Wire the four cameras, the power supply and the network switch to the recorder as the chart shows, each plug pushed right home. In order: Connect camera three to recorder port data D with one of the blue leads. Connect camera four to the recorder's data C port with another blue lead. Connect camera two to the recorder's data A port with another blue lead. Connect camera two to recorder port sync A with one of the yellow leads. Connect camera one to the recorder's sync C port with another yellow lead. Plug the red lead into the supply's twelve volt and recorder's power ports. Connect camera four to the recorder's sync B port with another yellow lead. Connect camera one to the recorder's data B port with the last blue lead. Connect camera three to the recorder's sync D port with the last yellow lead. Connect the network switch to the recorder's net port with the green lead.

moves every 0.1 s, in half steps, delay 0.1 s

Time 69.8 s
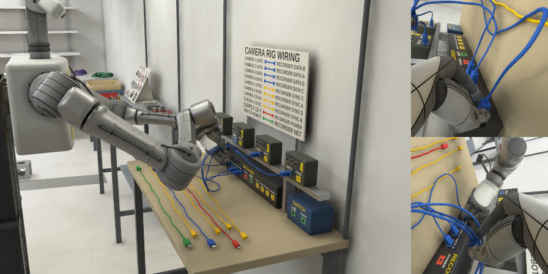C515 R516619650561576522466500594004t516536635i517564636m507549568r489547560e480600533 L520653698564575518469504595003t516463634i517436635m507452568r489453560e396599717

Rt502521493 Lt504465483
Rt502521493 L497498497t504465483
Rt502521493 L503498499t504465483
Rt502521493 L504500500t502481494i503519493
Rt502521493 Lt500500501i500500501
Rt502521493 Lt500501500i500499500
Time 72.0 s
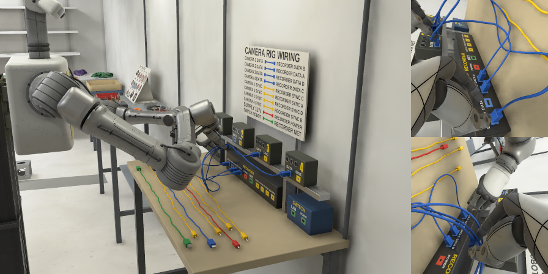C515 R516619650560576522466500594004t516536635i517564636m507549568r489547560e480600533 L509640694558576528455501589012t515470634i516428635m507454579r489457571e385601721

R493498508t502521493 L455456489501474503500t501491498i501508498m499499500r500500499
R490498515t502521493 L463470501502470501500t500499500i500501500m500499501r500500499
R485498522t502521493 L470482510502466501500t500495499i500504499
R483498528t502521493 L476492518500462500500t501487496i502512496m500500498r500500498
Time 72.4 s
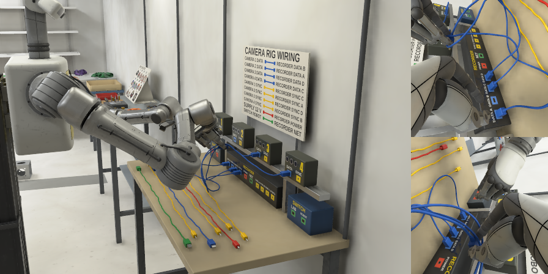C515 R515619653561576522466500594004t516536635i517564636m507549568r489547560e479600536 L498630692550576540437500578007t516466634i517432635m507453580r489457571e377608719

R482498530t502521493 L481496523500460500500t500499500i500501500m499500500r500500501
R480498531t502521493 L480500524502460501500t499506502i499495502m500500501
R480498531t502521493 L482500523502460501500
R480498531t502521493 L482500523502460501500
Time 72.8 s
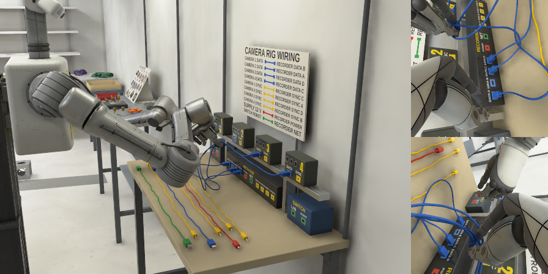C515 R511619659560576522466500594004t516536635i517564636m507549568r489547560e478601543 L494630698537577552418500558005t516465634i517433635m507453580r489457571e377615713

R481496531t502521493 L482500523502460501500t500502500
R480496531t502521493 L482500525502460501500i500499500e516528463
R480498531t503523492i504477491 L482500525502460501500
R481498531t502521493i503479492 L482502525502460501500
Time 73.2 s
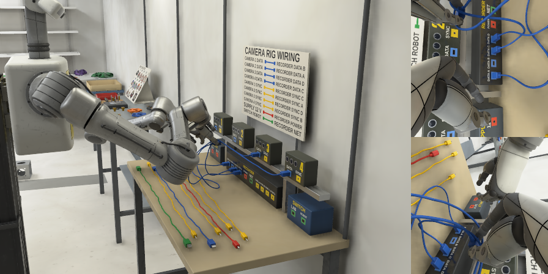C515 R508619666560576522466500594004t516536635i517564636m507549568r489547560e477601550 L490630704521577561405501532009t516468634i517432635m507453581r489457571e379620706

R482498530t502521493 L482502525502460501500
R491498529t502521493 L482508523502462501500
R504500527t502521493 L481520521501462503500
R523500528502500501500t502521493 L480538518501464503500
